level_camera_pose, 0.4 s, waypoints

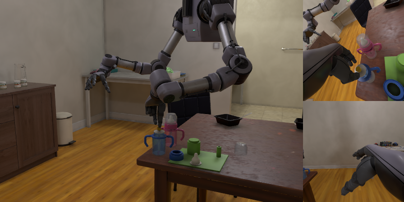R -277 242 1579, 31 68 -67, -64 -37 -67, 96, tips 15 -12 123, 26 105 124, 5 106 125, -16 106 122, -40 102 103. L 33 335 1211, 1 100 1, 18 1 -98, 30, tips 14 -25 124, 23 -70 125, 5 -68 124, -12 -41 61, -27 -39 54. Base. Camera 475, 0 19 98, 100 0 0
R431561645531568433436463433096t500500500i500500500m500500500r500500500l500500500 L508584553501600501518501402030t500500500i500500500m500500500r500500500l500500500 B500500500

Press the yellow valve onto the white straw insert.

L508583553501600501518501402031t500501500i500501500m500499500r500501505l500501505
